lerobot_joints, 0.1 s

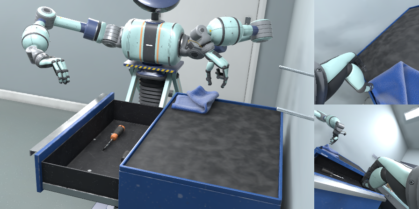R joints 127 61 -142 98 -151 -39 -114, 574 -217 227, 30 64 -71, 31 64 70, 0, tips 15 41 124, 22 51 126, 4 50 125, -12 51 122. L joints 147 64 -129 126 87 -113 127, 411 388 254, 0 1 -100, -20 -98 -1, 24, tips 15 -20 124, 15 -74 125, 6 -43 75, -10 -40 66. Torso joints 322. Camera 1979 574 779, -89 -25 -38, -29 96 6
{"right_j1.pos": 126.6, "right_j2.pos": 60.9, "right_j3.pos": -142.2, "right_j4.pos": 98.1, "right_j5.pos": -151.2, "right_j6.pos": -38.6, "right_j7.pos": -114.0, "right_grip.pos": 0, "right_thumb_x.pos": 14.9, "right_thumb_y.pos": 41.3, "right_thumb_z.pos": 124.3, "right_index_x.pos": 21.5, "right_index_y.pos": 51.3, "right_index_z.pos": 125.7, "right_middle_x.pos": 4.4, "right_middle_y.pos": 49.6, "right_middle_z.pos": 125.1, "right_ring_x.pos": -12.3, "right_ring_y.pos": 51.0, "right_ring_z.pos": 121.9, "left_j1.pos": 146.8, "left_j2.pos": 63.7, "left_j3.pos": -128.7, "left_j4.pos": 126.3, "left_j5.pos": 86.8, "left_j6.pos": -112.7, "left_j7.pos": 126.9, "left_grip.pos": 25, "left_thumb_x.pos": 15.1, "left_thumb_y.pos": -19.9, "left_thumb_z.pos": 124.1, "left_index_x.pos": 15.2, "left_index_y.pos": -74.4, "left_index_z.pos": 125.0, "left_middle_x.pos": 6.0, "left_middle_y.pos": -43.3, "left_middle_z.pos": 74.8, "left_ring_x.pos": -9.9, "left_ring_y.pos": -40.0, "left_ring_z.pos": 66.1, "t1.pos": 321.6}

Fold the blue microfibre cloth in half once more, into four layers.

{"right_j1.pos": 126.6, "right_j2.pos": 60.9, "right_j3.pos": -142.2, "right_j4.pos": 98.0, "right_j5.pos": -151.2, "right_j6.pos": -38.7, "right_j7.pos": -114.0, "right_grip.pos": 0, "right_thumb_x.pos": 15.0, "right_thumb_y.pos": 45.1, "right_thumb_z.pos": 123.1, "right_index_x.pos": 20.3, "right_index_y.pos": 48.2, "right_index_z.pos": 123.9, "right_middle_x.pos": 4.5, "right_middle_y.pos": 49.6, "right_middle_z.pos": 124.5, "right_ring_x.pos": -12.3, "right_ring_y.pos": 51.7, "right_ring_z.pos": 121.9, "left_j1.pos": 145.7, "left_j2.pos": 61.3, "left_j3.pos": -130.9, "left_j4.pos": 125.2, "left_j5.pos": 90.1, "left_j6.pos": -113.6, "left_j7.pos": 136.7, "left_grip.pos": 25, "left_thumb_x.pos": 15.3, "left_thumb_y.pos": -19.4, "left_thumb_z.pos": 124.1, "left_index_x.pos": 15.1, "left_index_y.pos": -74.6, "left_index_z.pos": 124.9, "left_middle_x.pos": 5.9, "left_middle_y.pos": -43.2, "left_middle_z.pos": 74.8, "left_ring_x.pos": -9.9, "left_ring_y.pos": -39.9, "left_ring_z.pos": 66.4, "t1.pos": 321.2}
